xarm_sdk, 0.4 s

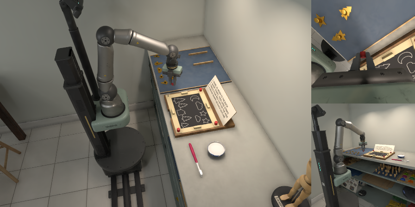R 446 -35 69, -1 -2 -100, 85 -52 1, 16. Base. Camera 232 -1123 1010, 6 70 -71, 98 -16 -8
arm.set_servo_cartesian([446.1, -35.3, 69.3, 179.6, 1.3, 58.4])
arm.set_gripper_position(120)
base.move(0.0, 0.0, 0.0)

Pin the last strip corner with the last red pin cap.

arm.set_servo_cartesian([435.4, -52.4, 70.1, 179.7, 17.2, 58.8])
arm.set_gripper_position(0)
base.move(0.0, -0.1, 0.0)
